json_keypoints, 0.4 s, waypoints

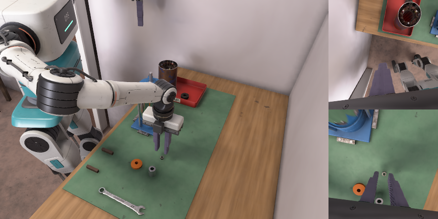R 491 -296 57, 0 0 -100, 91 -42 0, 26. L 392 274 302, 0 0 -100, -12 -99 0, 0. Base. Camera 471 -867 737, 3 76 -65, 100 -2 2
{"right": {"points": [491.5, -296.3, 176.6, 470.0, -286.7, 56.7, 511.8, -305.9, 56.5]}, "left": {"points": [392.0, 273.9, 422.0, 390.9, 264.2, 302.0, 393.2, 284.1, 302.0]}, "base": [0.0, 0.0, 0.000]}

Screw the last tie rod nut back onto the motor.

{"right": {"points": [491.7, -300.6, 169.7, 470.4, -291.9, 49.7, 512.9, -309.5, 49.7]}, "left": {"points": [391.9, 274.0, 421.9, 390.8, 264.3, 301.8, 393.1, 284.2, 301.9]}}
